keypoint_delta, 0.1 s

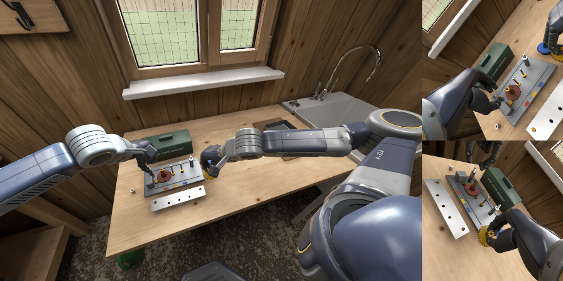R -1 471 329, -1 100 0, -74 -1 67, 8, tips 15 36 124, 23 61 125, 6 57 124, -10 42 56, -22 42 51. L -218 424 320, 0 100 -1, -8 -1 -100, 25, tips 15 -26 125, 24 -67 126, 6 -67 125, -10 -41 64, -22 -40 58. Base. Head -18 43. Camera 538, 0 69 72, 100 0 0

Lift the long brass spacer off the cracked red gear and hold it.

R531525497496500505507501493t502512496i499493498m500497498r500501500l500500500 L522512512503501506499500497t500501500i500500500m500500500r500500501l500500500 B500500500
